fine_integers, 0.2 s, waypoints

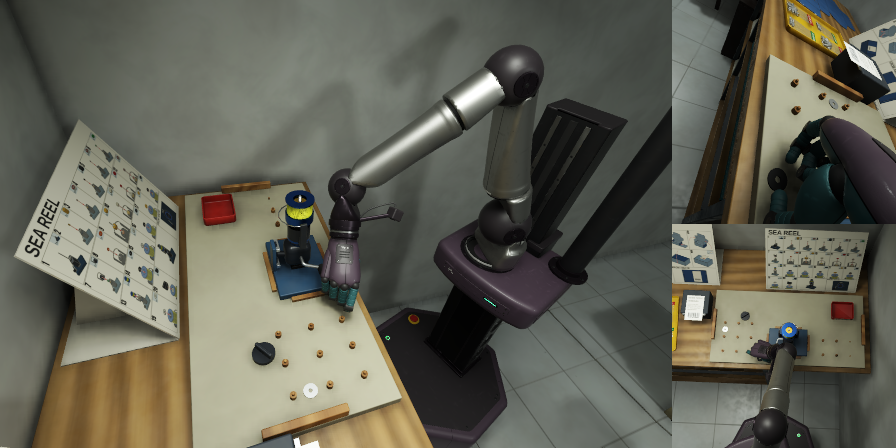R 459 -92 885, -3 2 -100, 63 78 0, 18, tips 17 24 107, 17 70 108, 7 44 74, -10 40 66, -21 39 60. Base. Camera 809 232 1484, -52 -57 -64, -79 61 9
45916,-9182,88507,-10425,-29307,-119,1812,1698,2370,10665,1691,6969,10826,665,4394,7372,-963,4017,6561,-2138,3887,5967,0,0,0

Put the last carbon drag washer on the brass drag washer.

46007,-9173,87751,-10427,-29307,-120,1817,1694,2365,10664,1693,6976,10822,666,4395,7382,-970,4004,6536,-2119,3889,5979,1,-3,0
